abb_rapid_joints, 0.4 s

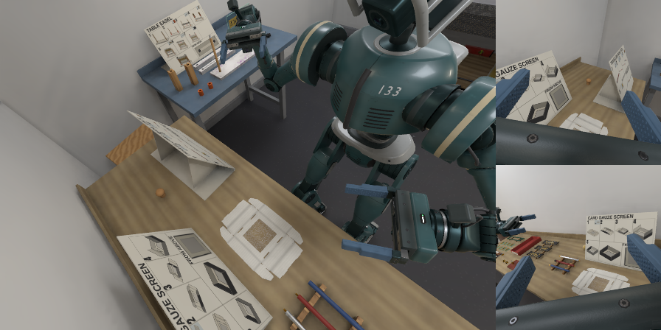R joints -5 42 75 136 -54 84 -7, 262 -324 465, 68 73 -7, 72 -69 -8, 110. L joints 8 47 19 137 -83 55 -23, 401 190 408, 59 -81 -7, -81 -58 -13, 110. Torso joints 432. Base. Camera 601 249 846, -24 -53 -81, -78 60 -16
T_ROB_R: MoveAbsJ [-4.6,42.4,75.0,136.1,-53.9,84.1,-6.8], vmax, fine, tool0;
T_ROB_R: g_MoveTo 110.0;
T_ROB_L: MoveAbsJ [8.0,46.9,18.7,136.7,-83.5,54.6,-23.4], vmax, fine, tool0;
T_ROB_L: g_MoveTo 110.0;
Set_torso [432.0];
Set_base [0.0,0.0,0.0];

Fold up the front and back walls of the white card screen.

T_ROB_R: MoveAbsJ [-4.6,42.5,75.4,136.3,-53.7,84.1,-6.5], vmax, fine, tool0;
T_ROB_L: MoveAbsJ [7.6,46.8,19.4,137.0,-83.2,54.7,-23.5], vmax, fine, tool0;
Set_base [66.9,-35.6,0.0];
